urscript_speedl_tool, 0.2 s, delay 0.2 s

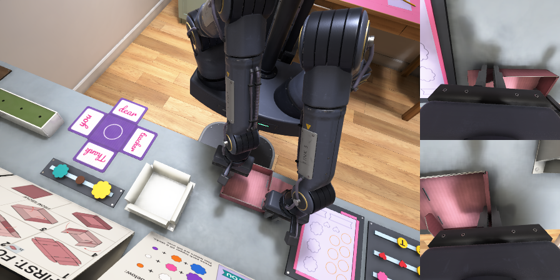R 121 728 311, 0 100 0, -94 0 35, 6. L 245 721 179, -11 99 4, -93 -11 35, 14. Base. Camera 745, 7 86 51, 100 -9 0

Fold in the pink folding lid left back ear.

speedl(in_tool([0.000, 0.000, 0.000, 0.00, 0.00, 0.00]), a=5) # right
rq_move(255) # right
speedl(in_tool([-0.077, 0.099, 0.011, -0.48, 0.03, 0.04]), a=5) # left
rq_move(223) # left
set_base([0.000, 0.000, 0.00])
